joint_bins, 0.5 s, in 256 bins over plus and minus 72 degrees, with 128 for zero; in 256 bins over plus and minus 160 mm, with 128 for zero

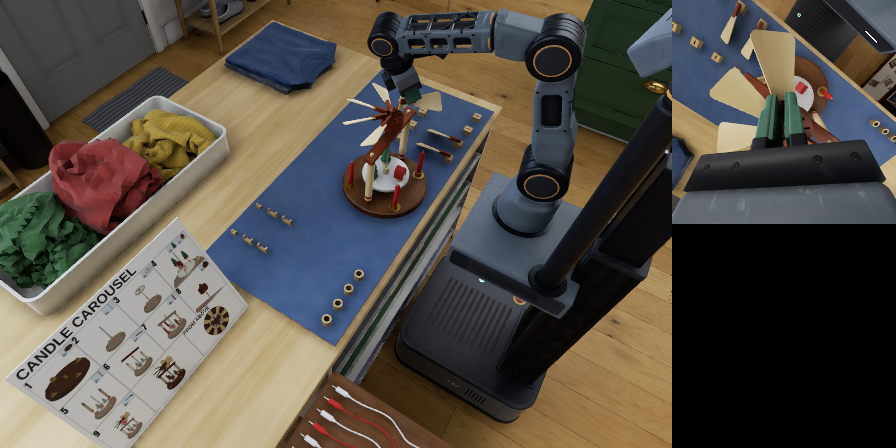R joints -9 9 96 -13 95 145, 417 15 333, -31 -29 -91, -72 70 3, 7. Torso joints 474. Base. Camera 66 910 1083, 32 -50 -81, -84 -54 0

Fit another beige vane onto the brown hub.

127 129 128 129 127 130 0 128 128 128 128
